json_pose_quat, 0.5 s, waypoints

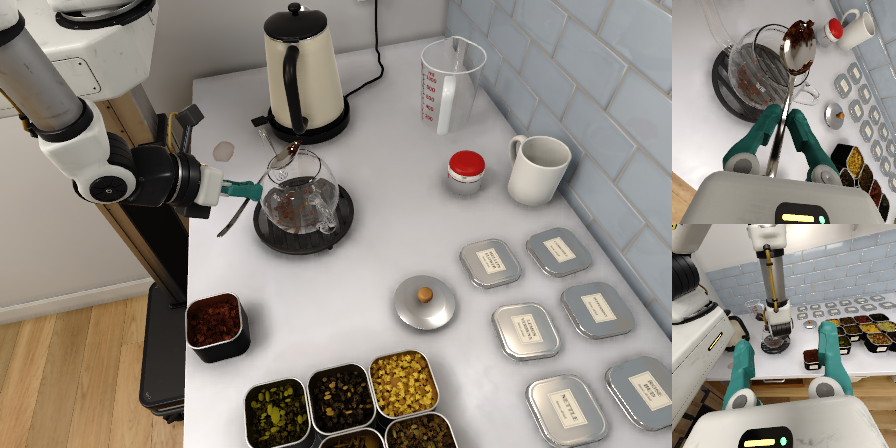R 345 -17 377, -9 99 -8, 99 9 7, 72. L 251 310 149, -25 71 -65, 76 57 33, 7. Camera 697 383 587, -63 7 -78, 20 98 -7
{"right": {"position": [0.345, -0.017, 0.377], "rotation": [0.482, -0.477, -0.560, -0.476], "gripper": 0.072}, "left": {"position": [0.251, 0.310, 0.149], "rotation": [0.279, -0.347, -0.840, -0.310], "gripper": 0.007}}

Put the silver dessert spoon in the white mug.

{"right": {"rotation": [0.482, -0.476, -0.561, -0.476]}, "left": {"position": [0.264, 0.318, 0.154], "rotation": [0.197, -0.201, -0.873, -0.399], "gripper": 0.000}}
